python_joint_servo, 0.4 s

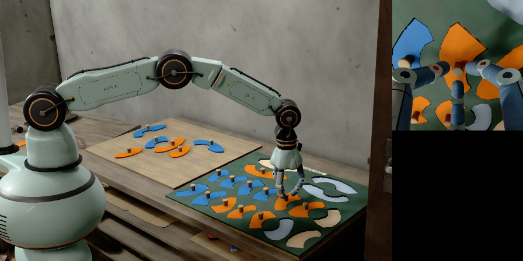R joints 44 67 51 4 59 61, 470 -475 45, -1 1 -100, -30 -95 -1, 24, tips 0 -20 147, 17 10 147, -17 10 147. Torso joints 313. Base. Camera -719 -1339 817, 65 67 -36, 70 -71 -6
arm.servo_j([0.775, 1.176, 0.897, 0.068, 1.024, 1.067])
arm.gripper.move(0.024)
arm.move_thumb(0.000, -0.020, 0.147)
arm.move_index(0.017, 0.010, 0.147)
arm.move_middle(-0.017, 0.010, 0.147)
torso.move(0.313)
base.move(0.000, 0.000, 0.000)

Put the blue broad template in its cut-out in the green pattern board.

arm.servo_j([0.700, 0.993, 1.169, 0.067, 0.931, 1.138])
arm.gripper.move(0.026)
arm.move_thumb(0.000, -0.021, 0.147)
arm.move_index(0.019, 0.011, 0.147)
arm.move_middle(-0.018, 0.010, 0.147)
